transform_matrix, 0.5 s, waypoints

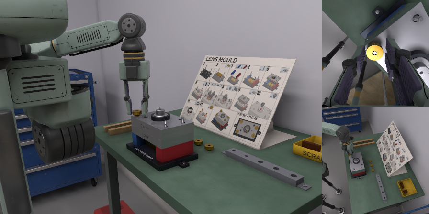R 478 97 984, 0 0 -100, 74 -67 0, 34. Base. Camera 76 -605 1188, 56 79 -24, 81 -58 -4
matrix: 0.675 0.738 -0.004 0.478 0.738 -0.675 0.001 0.097 -0.001 -0.004 -1.000 0.984; gripper: 0.034
base: 0.000 0.000 0.000

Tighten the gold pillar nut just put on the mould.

matrix: 0.355 0.935 -0.004 0.478 0.935 -0.355 0.002 0.097 0.001 -0.005 -1.000 0.984; gripper: 0.021
